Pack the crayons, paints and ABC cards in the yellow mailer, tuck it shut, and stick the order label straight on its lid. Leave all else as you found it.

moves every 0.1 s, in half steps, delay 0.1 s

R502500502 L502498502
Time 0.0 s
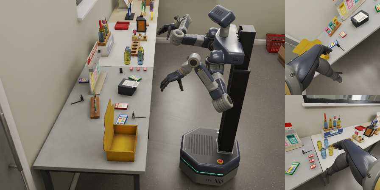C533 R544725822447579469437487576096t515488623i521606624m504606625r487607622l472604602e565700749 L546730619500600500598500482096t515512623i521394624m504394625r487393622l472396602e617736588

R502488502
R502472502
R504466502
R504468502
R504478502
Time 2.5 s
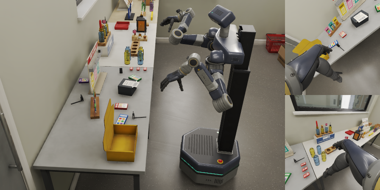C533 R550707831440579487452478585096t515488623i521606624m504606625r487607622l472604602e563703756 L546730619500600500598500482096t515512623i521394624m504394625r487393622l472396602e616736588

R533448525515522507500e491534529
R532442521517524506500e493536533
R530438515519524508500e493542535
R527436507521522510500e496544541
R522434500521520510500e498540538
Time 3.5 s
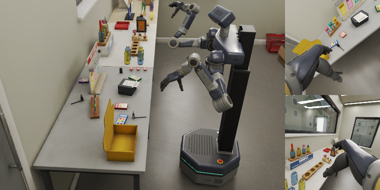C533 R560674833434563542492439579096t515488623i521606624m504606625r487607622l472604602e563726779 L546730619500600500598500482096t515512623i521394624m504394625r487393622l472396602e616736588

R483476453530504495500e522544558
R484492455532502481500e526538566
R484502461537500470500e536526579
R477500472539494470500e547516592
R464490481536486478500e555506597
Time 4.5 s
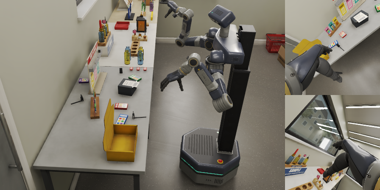C533 R542669819437550560466413536096t515488623i521606624m504606625r487607622l472604602e587733818 L546730619500600500598500482096t515512623i521394624m504394625r487393622l472396602e616736588

R462552502481472488500e580490555
R473562507477476486500e583492548
R485572509472480485500e586494542
R495576511468484485500e592492537
R503576514466486485500e591492529
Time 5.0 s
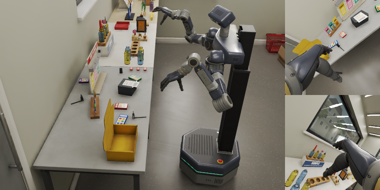C533 R531687818434567534447426541096t515488623i521606624m504606625r487607622l472604602e609731833 L546730619500600500598500482096t515512623i521394624m504394625r487393622l472396602e616736588

R511576515464490485500e584494520
R517572514463494487500e582494514
R521568512463496489500e579492509
R525562512463500489500e573496505
R527554509463502491500e564494500
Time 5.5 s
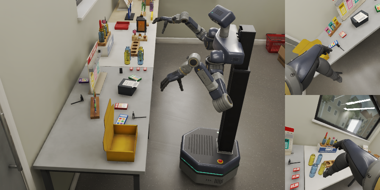C533 R535710821443582500434454560096t515488623i521606624m504606625r487607622l472604602e637729838 L546730619500600500598500482096t515512623i521394624m504394625r487393622l472396602e616736588

R527546507465504493500e560494498
R527540507469504495500e552496495
R523534506471504495500e546498496
R521526506476504496500e538496494
R516520504480504498500e530500495
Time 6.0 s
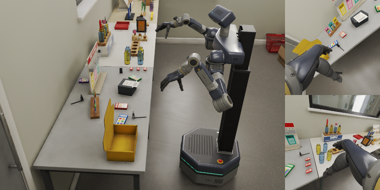C533 R542722822447581477435478573096t515488623i521606624m504606625r487607622l472604602e651728837 L546730619500600500598500482096t515512623i521394624m504394625r487393622l472396602e616736588

R514514503484504498500e520498496
R510510501490502499500e514498497
R506504501496502500500
hold
hold
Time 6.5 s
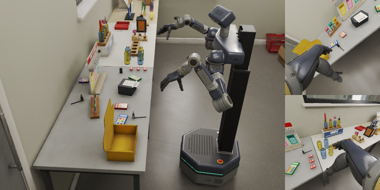C533 R544725822447579469437487576096t515488623i521606624m504606625r487607622l472604602e655728836 L546730619500600500598500482096t515512623i521394624m504394625r487393622l472396602e616736588

hold
hold
hold
R502498498
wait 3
R502494500 L502494500
R502484500e498482500 L502484500e500486500
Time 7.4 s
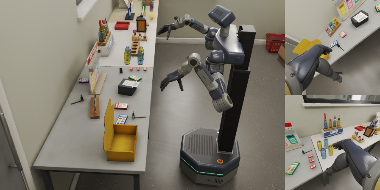C533 R544725822447579470437487576096t515488623i521606624m504606625r487607622l472604602e654728836 L546730619500600500598500482096t515512623i521394624m504394625r487393622l472396602e616736588

R502470500e500468500 L502472500e502472502
R504458500e500458500 L504460500e502460502
R504450500e498454500 L504450500e498452498
R502448500e494452503 L502448500e496450498
R502454500e496456500 L500454500e498456498
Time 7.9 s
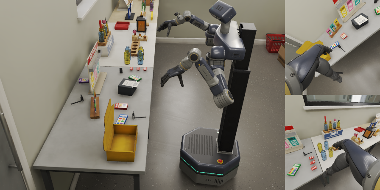C533 R544716822447579470437487576096t515488623i521606624m504606625r487607622l472604602e654719836 L546721619500600500598500482096t515512623i521394624m504394625r487393622l472396602e616727587

R502460500e498460500 L502458500e498460500
R502460500e498460500 L502460500e500462500
R502460500e498460500 L502460500e500462500
R502460500e500460500 L504462500e500462500
R502462500e500462500 L504462500e500464500
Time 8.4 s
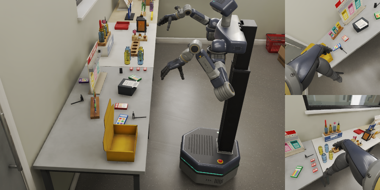C533 R544703822447579470437487576096t515488623i521606624m504606625r487607622l472604602e654705837 L546708619500600500598500482096t515512623i521394624m504394625r487393622l472396602e616713587

R504464500e500464500 L502464500e500464500
R504466500e500468500 L502466500e500466500
R502466500e498468500 L502464500e500466500
R502464500e498464500 L502464500e500464500
R502470500e500468500 L502470500e502470502
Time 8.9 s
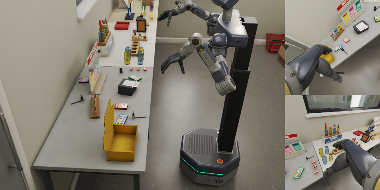C533 R544694822447579470437487576096t515488623i521606624m504606625r487607622l472604602e654697837 L546699619500600500598500482096t515512623i521394624m504394625r487393622l472396602e616705587

R502482500e502478498 L502482500e504480504
hold
hold
hold
hold
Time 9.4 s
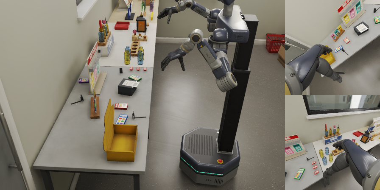C533 R544690822447579470437487576096t515488623i521606624m504606625r487607622l472604602e654693836 L546696619500600500598500482096t515512623i521394624m504394625r487393622l472396602e617701588

hold
B501502501
B503507503
B506515506
B509525509
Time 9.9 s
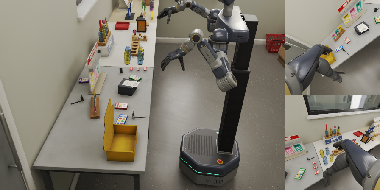C533 R543690821447579469436487576096t515488623i521606624m504606625r487607622l472604602e653692835 L546695617500600500599500483096t515512623i521394624m504394625r487393622l472396602e616701586

B513533512
B516540516
B518547518
B520553520
B521556522
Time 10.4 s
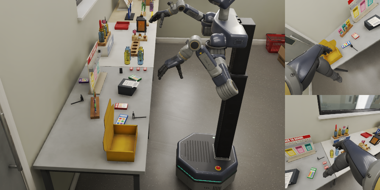C533 R522690790449579466431487572096t515488623i521606624m504606625r487607622l472604602e631692812 L538695588500600500599500490096t515512623i521394624m504394625r487393622l472396602e611701561

B522559523
B523562524
B524564524
B524563525
B523561524
